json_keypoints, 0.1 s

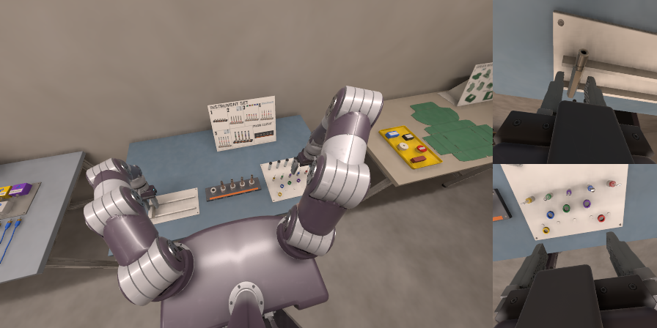R 359 -385 189, -1 0 -100, 2 -100 0, 94. L 399 405 35, -40 -1 -92, 1 -100 0, 34. Base. Camera 11 -16 890, 53 -12 -84, -23 -97 0
{"right": {"points": [359.3, -385.7, 308.5, 357.6, -328.3, 188.7, 359.4, -442.3, 188.3]}, "left": {"points": [446.1, 406.0, 145.1, 398.8, 378.2, 35.0, 398.4, 432.4, 34.9]}, "base": [0.0, 0.0, 0.000]}

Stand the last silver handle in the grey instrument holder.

{"right": {"points": [359.3, -385.6, 308.6, 357.5, -328.1, 188.9, 359.3, -442.1, 188.4]}, "left": {"points": [446.5, 405.9, 132.9, 398.9, 378.2, 22.9, 398.6, 432.4, 22.8]}, "base": [0.1, -0.1, 0.000]}
